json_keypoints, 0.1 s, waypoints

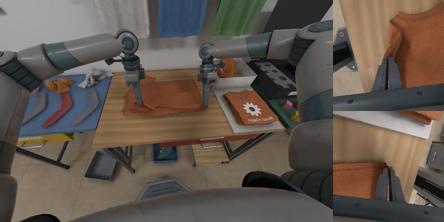R 526 -300 46, -53 3 -85, -85 5 53, 5. L 540 52 109, -18 1 -98, 98 -6 -18, 4. Base. Camera 130 -14 538, 60 -10 -79, -17 -99 0
{"right": {"points": [589.2, -303.5, 147.4, 536.1, -300.6, 39.1, 515.3, -299.4, 52.1]}, "left": {"points": [561.4, 50.9, 227.3, 551.1, 51.6, 107.1, 528.0, 53.0, 111.4]}, "base": [0.0, 0.0, 0.000]}

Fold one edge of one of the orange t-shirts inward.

{"right": {"points": [620.8, -304.8, 134.1, 553.3, -301.1, 34.0, 533.2, -299.8, 51.2]}, "left": {"points": [619.0, 47.3, 203.1, 593.9, 49.5, 85.3, 574.8, 50.6, 91.1]}}
